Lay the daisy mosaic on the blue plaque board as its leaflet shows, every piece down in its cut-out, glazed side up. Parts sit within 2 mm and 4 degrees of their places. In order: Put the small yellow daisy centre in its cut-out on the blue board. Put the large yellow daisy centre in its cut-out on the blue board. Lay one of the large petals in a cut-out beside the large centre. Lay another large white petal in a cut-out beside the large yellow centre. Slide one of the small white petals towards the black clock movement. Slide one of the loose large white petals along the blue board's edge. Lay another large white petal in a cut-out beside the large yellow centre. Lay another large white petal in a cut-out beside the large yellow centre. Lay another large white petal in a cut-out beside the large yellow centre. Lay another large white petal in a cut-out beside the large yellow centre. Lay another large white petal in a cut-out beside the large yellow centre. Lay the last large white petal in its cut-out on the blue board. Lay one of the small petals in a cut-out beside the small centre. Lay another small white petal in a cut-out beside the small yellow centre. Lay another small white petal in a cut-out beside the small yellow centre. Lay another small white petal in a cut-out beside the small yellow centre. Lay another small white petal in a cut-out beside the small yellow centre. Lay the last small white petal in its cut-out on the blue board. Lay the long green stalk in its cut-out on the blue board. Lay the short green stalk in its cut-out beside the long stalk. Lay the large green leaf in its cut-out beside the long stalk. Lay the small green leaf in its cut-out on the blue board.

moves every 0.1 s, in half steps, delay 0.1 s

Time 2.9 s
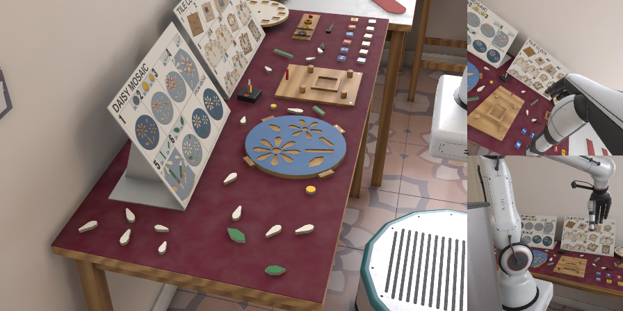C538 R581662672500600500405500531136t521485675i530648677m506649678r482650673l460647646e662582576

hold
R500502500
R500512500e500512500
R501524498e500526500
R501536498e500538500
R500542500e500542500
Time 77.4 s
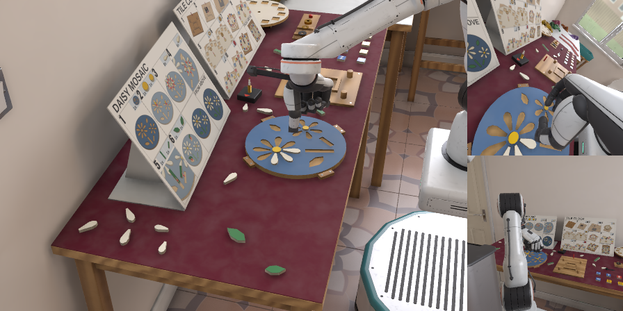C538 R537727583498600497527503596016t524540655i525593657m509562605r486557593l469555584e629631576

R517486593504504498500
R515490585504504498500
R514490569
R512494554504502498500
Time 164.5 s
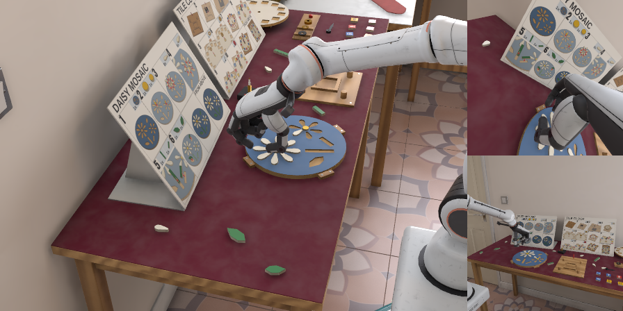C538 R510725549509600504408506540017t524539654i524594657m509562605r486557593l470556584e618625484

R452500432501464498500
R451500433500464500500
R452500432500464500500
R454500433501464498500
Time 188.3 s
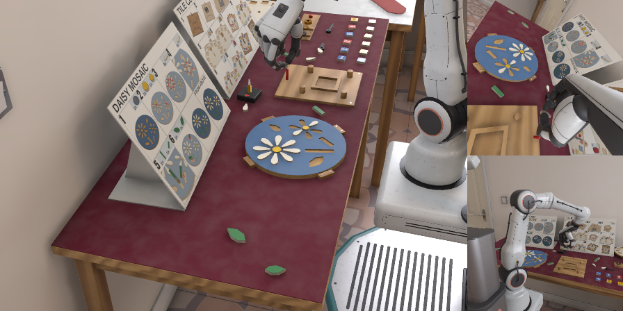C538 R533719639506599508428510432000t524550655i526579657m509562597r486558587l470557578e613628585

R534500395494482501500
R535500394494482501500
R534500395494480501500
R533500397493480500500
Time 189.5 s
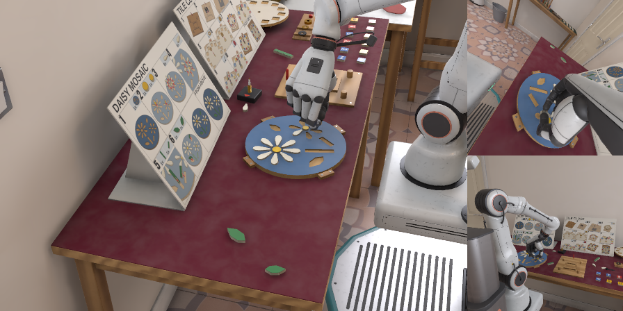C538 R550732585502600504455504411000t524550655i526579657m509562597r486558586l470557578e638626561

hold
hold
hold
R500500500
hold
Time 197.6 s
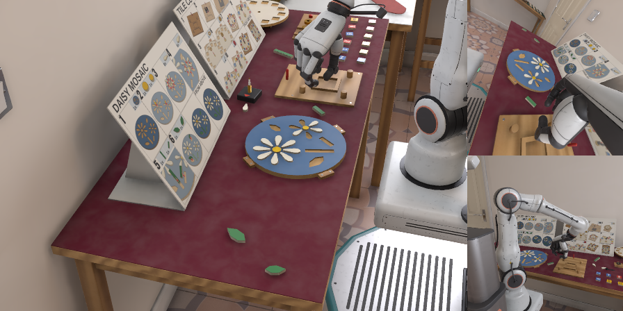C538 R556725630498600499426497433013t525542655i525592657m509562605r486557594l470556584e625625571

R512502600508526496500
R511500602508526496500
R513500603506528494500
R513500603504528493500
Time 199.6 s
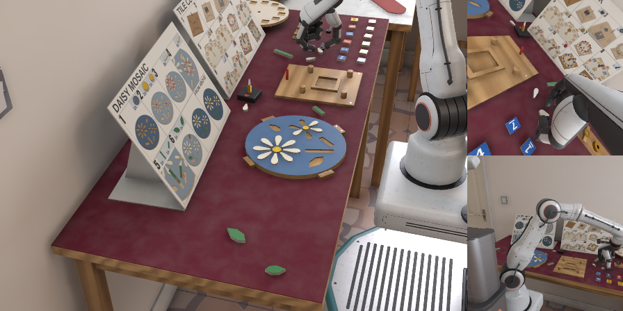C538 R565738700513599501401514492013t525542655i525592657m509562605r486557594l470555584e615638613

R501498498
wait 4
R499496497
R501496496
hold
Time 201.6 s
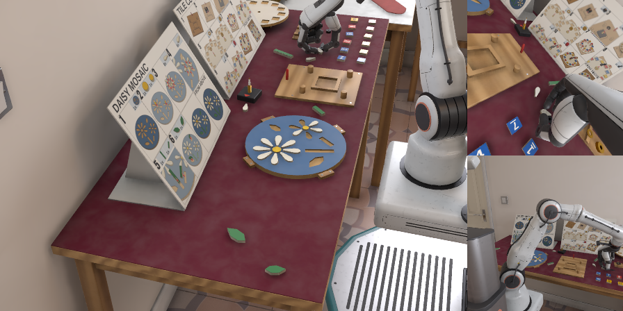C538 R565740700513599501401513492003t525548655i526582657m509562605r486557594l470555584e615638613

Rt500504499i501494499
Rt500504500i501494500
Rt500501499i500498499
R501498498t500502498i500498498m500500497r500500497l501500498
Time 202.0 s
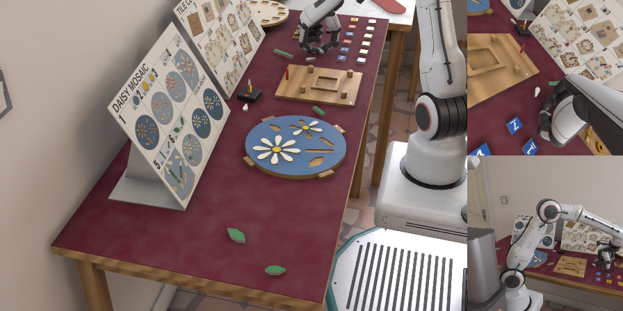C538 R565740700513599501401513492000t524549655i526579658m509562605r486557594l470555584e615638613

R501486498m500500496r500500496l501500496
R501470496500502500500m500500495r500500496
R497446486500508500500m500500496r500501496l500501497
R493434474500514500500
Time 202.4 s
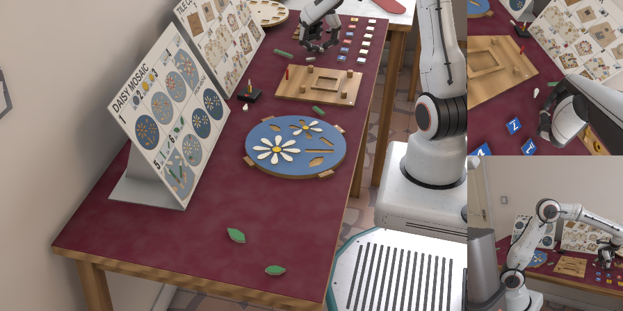C538 R565737699513599501401513492000t524549655i526579657m509562601r486557590l470556581e615637612

R487444458502524501500m500500497r500501497l500501498
R485464444501532503500
R483482436499536502500
R483492436499536502500
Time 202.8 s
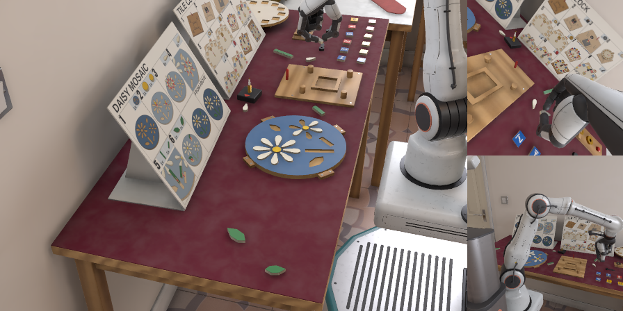C538 R563726691512599499401512509000t524549655i526579657m509562597r486558587l469557578e617631599

R483498436501538503500
R484498438502536501500
R483498436502536501500
R483498436502536501500
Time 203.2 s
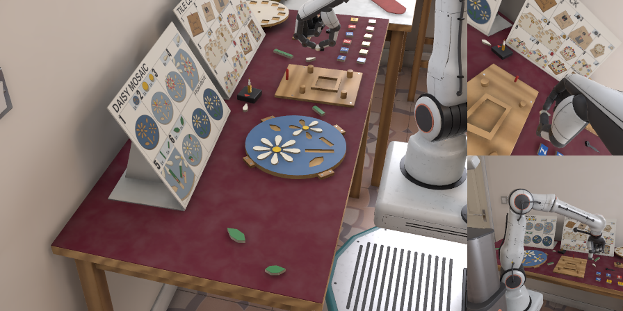C538 R559726677511599496408511537000t524549655i526579657m509562597r486558586l469557578e621626582

R483498436502536501500
R482498437501536503500
R484498438501536503500
R482498440502536501500
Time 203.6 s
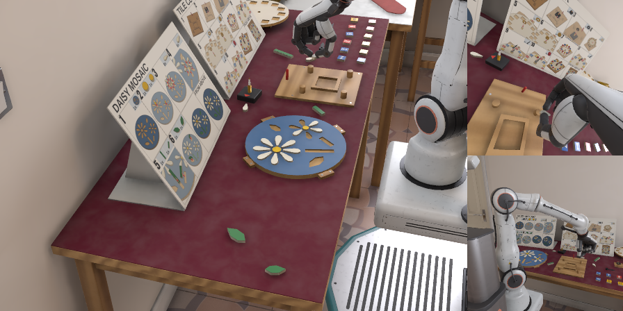C538 R555726664508600494421510561000t524549655i526579657m509562597r486558586l469557578e627625566

R482500440500534500500
R484500441500532500500
R486500442500534500500
R484498441500536500500
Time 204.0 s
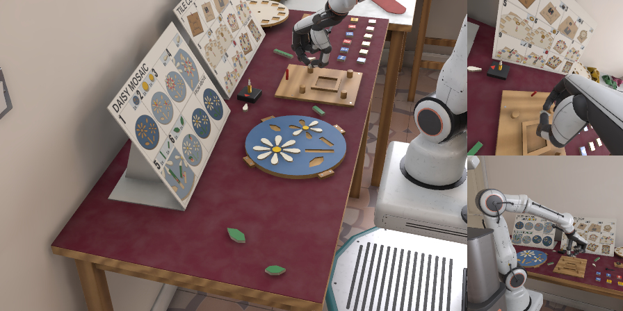C538 R552726651506600493439509579000t524549654i526579657m509562597r486558586l469557578e636627557

R482498440500536500500
R482500437500536500500
R482500437500536500500
R482502437498536499500
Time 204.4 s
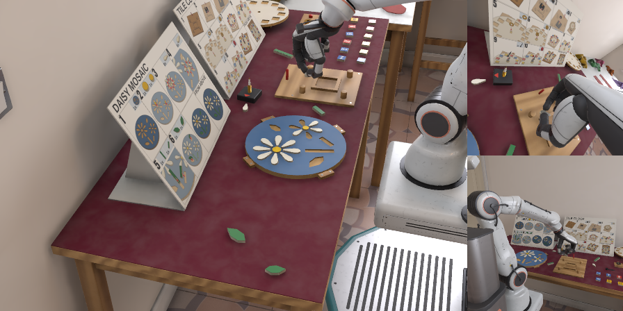C538 R549726637503600494463507593000t524549654i526579657m509562597r486558586l469557578e644628556

R481500439498538499500
R481500439498538499500
R482502437498536499500
R483504436498536499500
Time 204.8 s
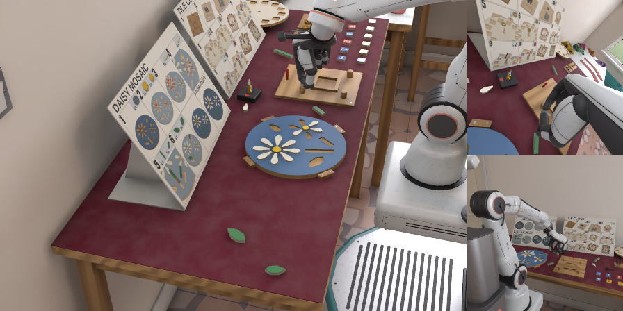C538 R545725624500600495490505599000t524549654i526579657m509562597r486558586l469557578e645628562

R483502436497538498500
R483502436497538498500
R481502434497538498500
R481504434497536498500
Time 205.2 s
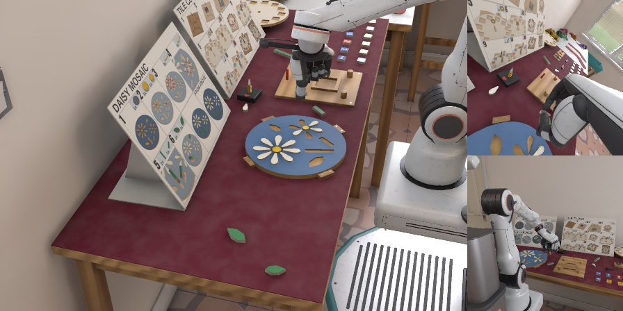C538 R541725611498600497518504598000t524549654i526579657m509562597r486558586l469557578e638626567

R484508438497536498500
R484514441495534497500
R487524451495528497500
R490538462497522498500
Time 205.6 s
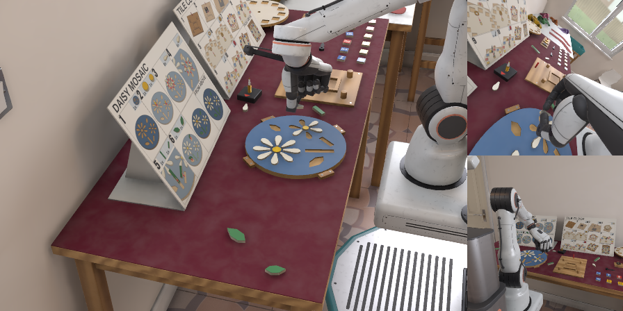C538 R537727597498600498543503590000t524549654i526579657m509562597r486558586l469557578e626625569

R495540475497514498500
R498532489496506499500
R501518498
hold
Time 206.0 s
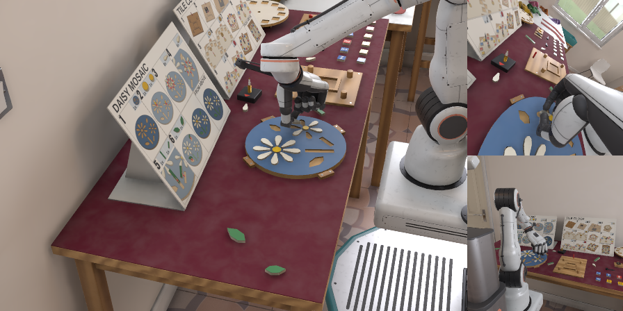C538 R535734591499600498553503585000t524549654i526579657m509562597r486558586l469557578e617626568

hold
hold
hold
hold
hold
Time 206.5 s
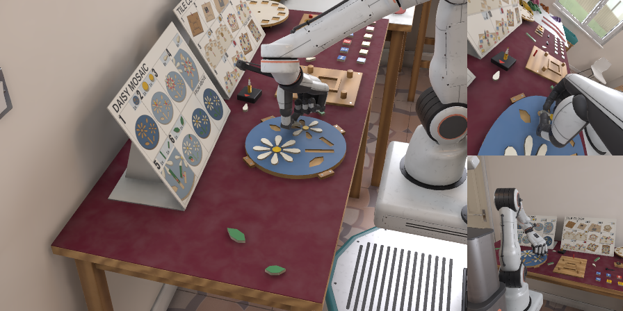C538 R536735591498600497553504585000t524549654i526579657m509562597r486558586l469557578e617626568

R502500501
R502500504
hold
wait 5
R500504500501508496500
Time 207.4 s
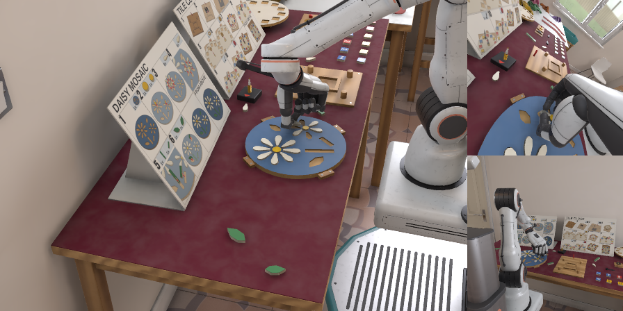C538 R536735592498600497553504585000t524549654i526579657m509562597r486558586l469557578e617626568

R500506500501516491500
R499508502502512494500
hold
R502504501
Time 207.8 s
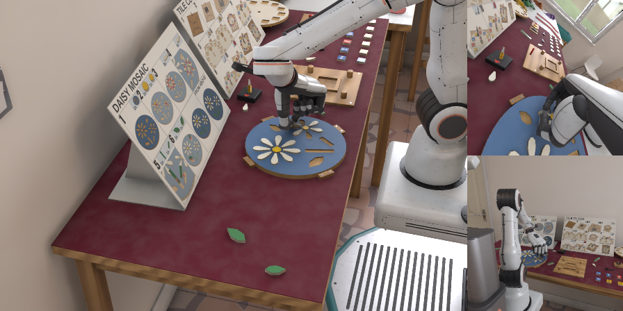C538 R536736592502600497559501580000t524549654i526579657m509562597r486558586l469557578e612626568

R502504501
R501504498498500496500
R501500498496500495500
R500500500494500494500
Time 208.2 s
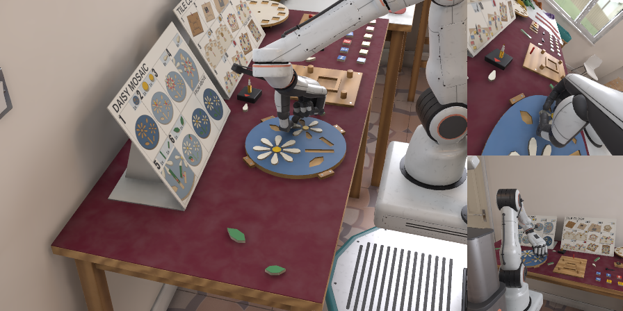C538 R536737592503600497559500580000t524549654i526579657m509562597r486558586l469557578e610627568

R499502502494500494500
R499502502496500495500
hold
hold
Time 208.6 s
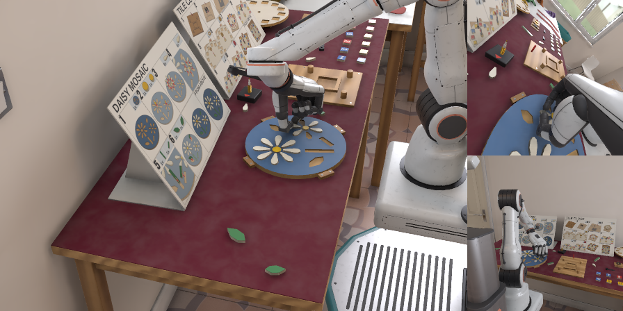C538 R536738592508599493560501580000t524549654i526579657m509562597r486558586l469557578e608627568

R502500501500500500500
hold
hold
hold
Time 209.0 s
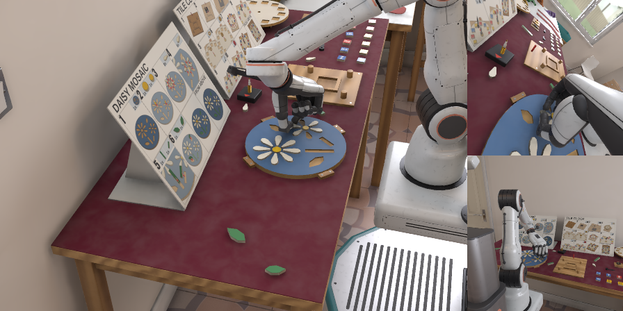C538 R536738592508599493560501580000t524549654i526579657m509562597r486558586l469557578e608627568

R502498501500498500500t500501500i500499499
Rt500500499i500499500
Rt500499500i500501500
R500496500500502500500t500498500i500502500
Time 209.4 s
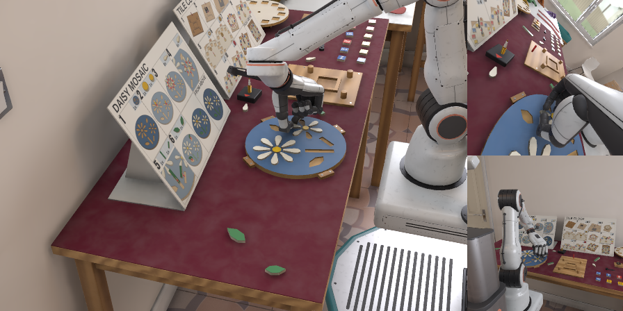C538 R536738592508599494559500581000t524549654i526579657m509562597r486558586l469557578e608627568

R500486500t500497500i500503500
R502478501t500493500i499510500m500500503r500500503l500500502
R503472502t500493500i498511500
R503470507500498500500t500496500m500500503l500500502
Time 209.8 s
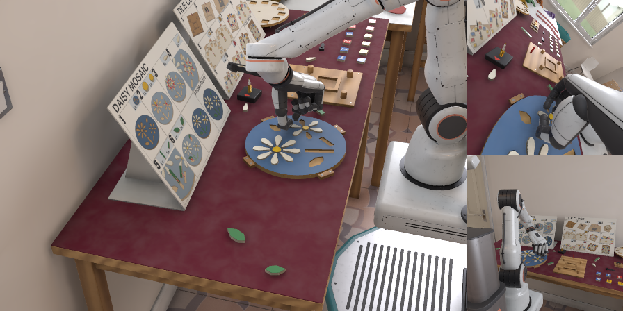C538 R536735592508599494560500580008t524544654i525586657m509562598r486558588l469557579e609627569

R507468526499494502500m499500506r500500503l500500502
R513468552499488502500r500500503l500500502
R520474578498484503500m500500503r500500503l501500502
R524486593499480504500m500500502r500500503l501500502
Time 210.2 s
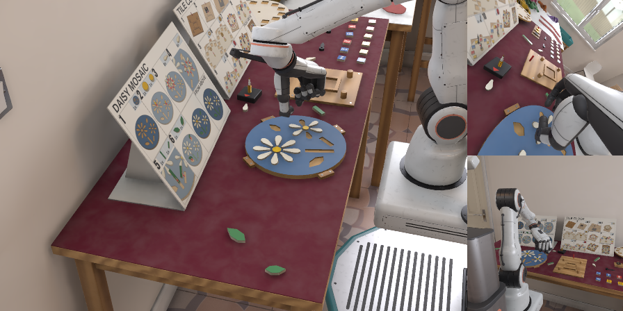C538 R537728599507599493554502584014t524541654i524592657m509561604r486558592l469557582e614626569

R524494600499478504500
R525498603499476504500l500499501
R525498603501478506500m500501500l500499501
R524498600501478506500
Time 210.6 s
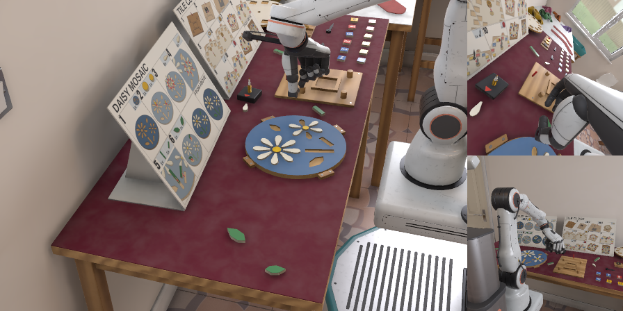C538 R542727621505599491539507592014t524541654i524592657m509561605r486558594l469556584e624625569

R524498600502478504500
R524500600502478504500l501500501
R525500603501478506500
R524498600501478506500
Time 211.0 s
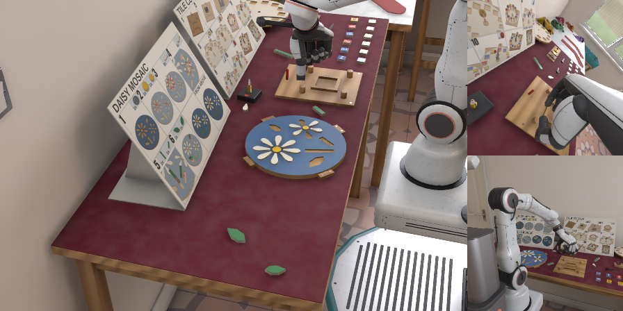C538 R547727643504599489523510597014t524542654i524592657m509562605r486558594l470556585e627625569

R524498600501478506500
R522498599501478506500
R523500602501478506500
R523504602501478506500
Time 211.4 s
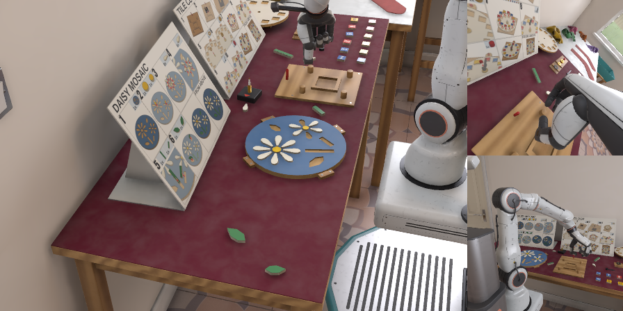C538 R551727665502599487505513599014t524542654i524592657m509562605r486558594l470556585e624625571

R521514594501482503500
R519524583501484503500
R514536558502488504500
R508542534503492502500
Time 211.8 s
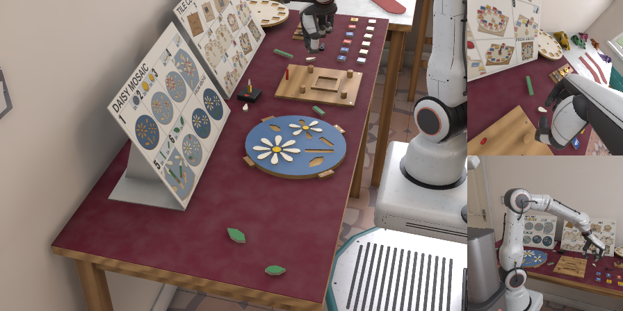C538 R555731684502599485491515598014t524542654i524592657m509562605r486558594l470556585e618626580

R503536514
R499524504
R500510500
hold
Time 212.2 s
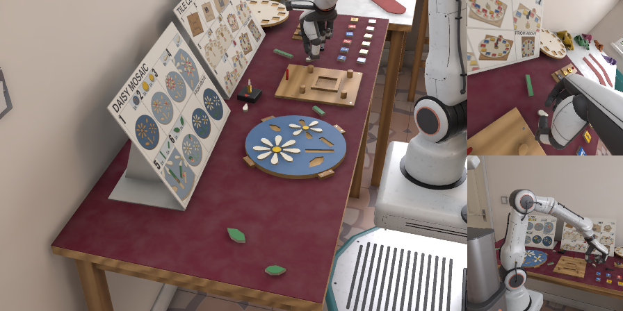C538 R556737687502599486488514598014t524542654i524592657m509562605r486558594l470556585e616627585

hold
hold
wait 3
R499500497
hold
